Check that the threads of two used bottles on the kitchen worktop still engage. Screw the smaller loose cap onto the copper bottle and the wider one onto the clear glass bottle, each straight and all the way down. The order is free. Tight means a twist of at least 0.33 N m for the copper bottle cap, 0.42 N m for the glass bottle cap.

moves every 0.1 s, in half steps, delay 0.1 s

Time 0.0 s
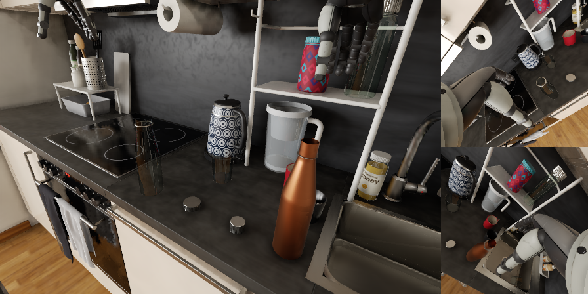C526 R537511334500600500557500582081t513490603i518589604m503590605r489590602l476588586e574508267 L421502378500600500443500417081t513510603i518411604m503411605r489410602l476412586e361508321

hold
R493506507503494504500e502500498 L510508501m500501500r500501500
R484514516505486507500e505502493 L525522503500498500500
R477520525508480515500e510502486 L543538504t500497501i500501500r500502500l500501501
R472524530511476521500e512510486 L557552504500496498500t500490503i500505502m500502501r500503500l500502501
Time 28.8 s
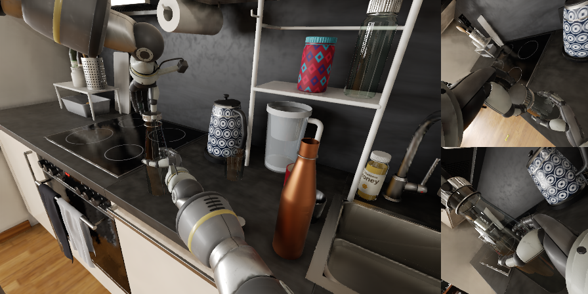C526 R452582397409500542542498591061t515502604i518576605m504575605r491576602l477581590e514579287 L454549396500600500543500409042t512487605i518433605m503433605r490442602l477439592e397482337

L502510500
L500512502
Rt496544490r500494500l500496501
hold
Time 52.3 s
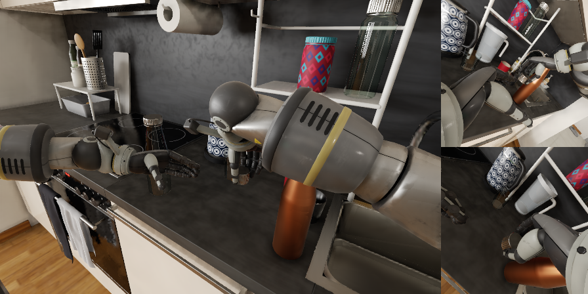C526 R511565353500600500541500591029t514518604i513561605m502560606r490551602l477552592e563538283 L481568349576520439437500422081t512508604i518414605m503413606r489413602l477414587e363548325

R505422489t500538483e506434501 L570524496490480487500e540588508
R512408488t500537484i501475491e511422494 L591524499490476487500i500498500m500499500r500498500
R527404488498502500500t505535486i495478493m500485494 L601522498492478487500
R538408486t510532489i495481494 L601522498497478490500t500501500i500498499m500498500l499498499
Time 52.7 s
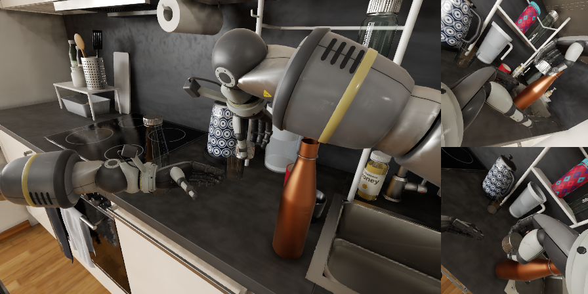C526 R513547351500600500542500591028t504519603i519559606m504561606r489551602l477552592e565524282 L499572348586508450450500414081t512509604i518413605m503412606r489411602l477414587e375564330

R554418484t511524493i498484495m500486495r500499500 L597524498497478492500
R570436480t510522495i498484496m501487496 L589522499497480492500m500499500
R581460474500502500500m501489496r500501500 L576518495497484494500i500499500r500499500l500499499
R581482472m501490497r500501500 L560512495497488496500
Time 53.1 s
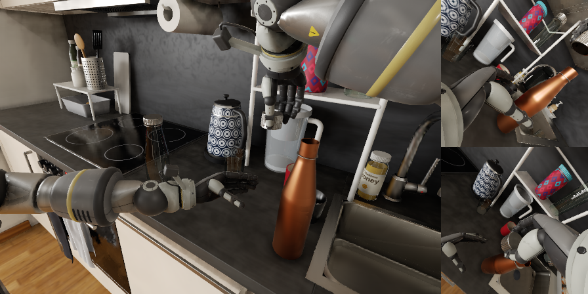C526 R525534347500600500542500591030t512517605i519559606m503559606r489550602l477552592e569518276 L517576348592502461461500408081t512510603i518412604m503411606r489411602l476413586e388570336

R571500476 L542506496t500501500
R554514480i499485496m501492498r500499500 L526504496
R531518488t502524493r500499500 L510502499500498500500
R515516494m501492497 L502500500
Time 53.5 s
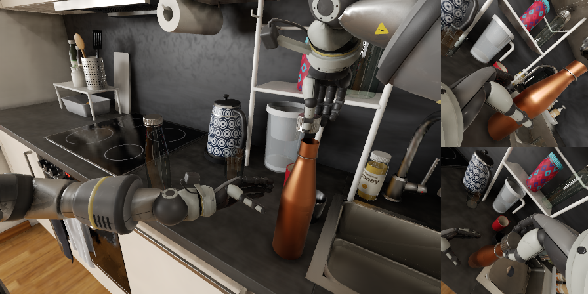C526 R539534342500600500543500590030t513517605i519560606m503558606r489550602l477552592e578520265 L525577347594500465465500406081t512511603i518411604m503411606r489410602l477415587e398575339

Rt502524493
Rt502525492i498484495 L500500500
Rt502526492i498483495m501491497
Rt503527492
Rt503528491i498482494 L504500499
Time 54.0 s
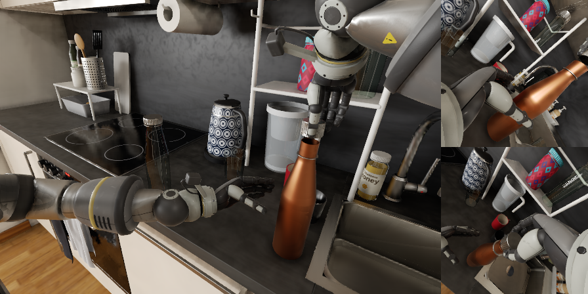C526 R540536341500600500543500590029t513517605i519560606m503559606r489550602l477552592e579521264 L525577347594500466466500406081t512511603i518411604m503411606r489410602l477415587e398575339

Rm501490497 L518500495
L533500489
Ri498482495 L546502483
L554500480t500499500i500501500m500501499r500502500l499498499
